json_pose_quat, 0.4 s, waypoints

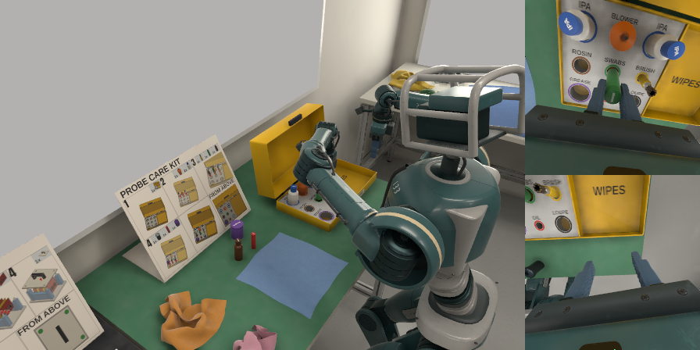R 336 -366 984, 2 -1 -100, 20 -98 1, 61. L 443 -170 901, 1 -1 -100, 0 -100 1, 22. Base. Camera -109 931 1753, 49 -67 -56, -81 -59 0
{"right": {"position": [0.336, -0.366, 0.984], "rotation": [0.006, 0.995, 0.099, 0.008], "gripper": 0.061}, "left": {"position": [0.443, -0.170, 0.901], "rotation": [0.003, 1.000, -0.001, 0.005], "gripper": 0.022}, "base": [0.000, 0.000, 0.000]}

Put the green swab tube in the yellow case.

{"right": {"rotation": [0.007, 0.995, 0.096, 0.005]}, "left": {"position": [0.444, -0.169, 0.899], "rotation": [0.000, 1.000, 0.000, 0.001], "gripper": 0.020}, "base": [-0.001, 0.000, 0.000]}
